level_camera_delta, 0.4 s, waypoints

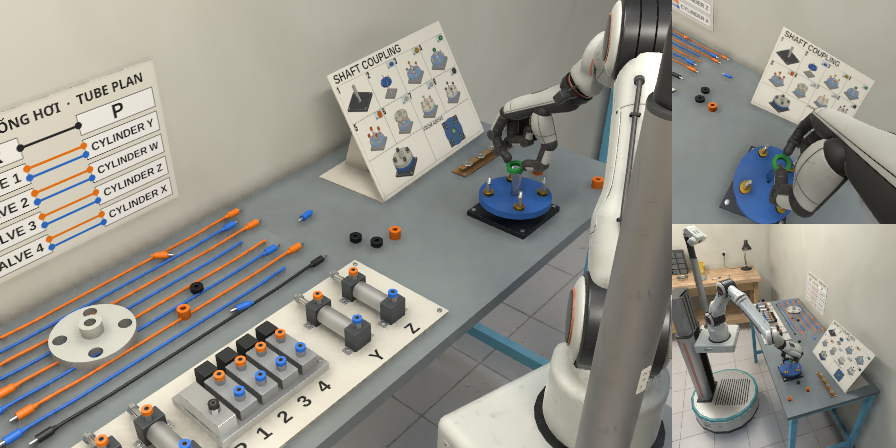R 339 767 1324, -11 99 -9, -66 0 75, 14, tips 24 43 155, 24 91 157, 9 64 90, -14 61 80, -31 59 72. Base. Camera 880, -2 56 83, 100 4 0

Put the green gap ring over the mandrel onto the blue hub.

R503503500500500500486t501511496i502489495m500500500r500500500l500500500 B500500500
